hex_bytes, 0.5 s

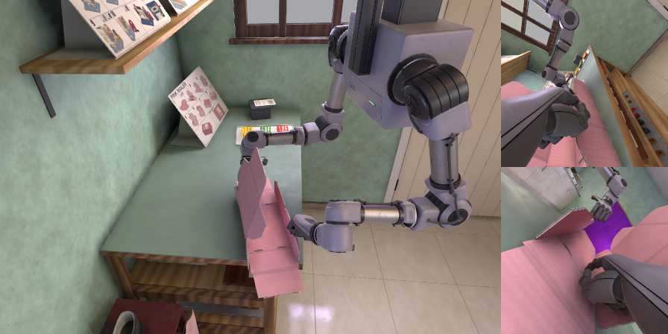R -49 856 971, -30 89 -33, 25 -26 -93, 0, tips 33 78 94, 27 112 121, 5 40 64, -11 38 58, -27 36 54. L 114 797 712, -46 88 15, 8 22 -97, 0, tips 32 -77 95, 24 -87 126, 5 -40 65, -11 -38 58, -27 -36 54. Base. Camera 1653, -2 58 81, 100 4 0

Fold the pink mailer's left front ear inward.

800800800800800800FFF8008008008008008008008008008008008008008008009DFC2270A7CFB376C7FEF8008008008206D67C2800800800800800800800800800800800800
